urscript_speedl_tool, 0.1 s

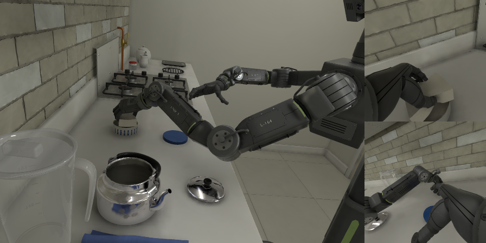R 142 307 913, -5 57 -82, -100 -10 -1, 81, tips 13 -31 89, 18 110 90, 3 111 90, -11 111 88, -26 105 70. L -173 400 905, -20 88 44, 98 16 13, 39, tips 14 -13 105, 17 -64 105, 3 -65 105, -10 -63 103, -24 -63 92. Camera 1366, 5 40 91, 99 -12 0

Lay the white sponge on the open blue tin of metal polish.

speedl(in_tool([0.000, 0.000, 0.000, 0.00, 0.00, 0.00]), a=5) # right
rq_move(0) # right
set_thumb([0.000, 0.000, 0.000]) # right
set_index([0.000, 0.000, 0.000]) # right
set_middle([0.000, 0.000, 0.000]) # right
set_ring([0.000, 0.000, 0.000]) # right
set_little([0.000, 0.000, 0.000]) # right
speedl(in_tool([0.000, 0.000, 0.000, 0.00, 0.00, 0.00]), a=5) # left
rq_move(30) # left
set_thumb([0.000, 0.117, -0.018]) # left
set_index([0.000, -0.096, -0.017]) # left
set_middle([0.000, -0.095, -0.010]) # left
set_ring([0.000, -0.057, -0.007]) # left
set_little([-0.011, -0.081, -0.027]) # left
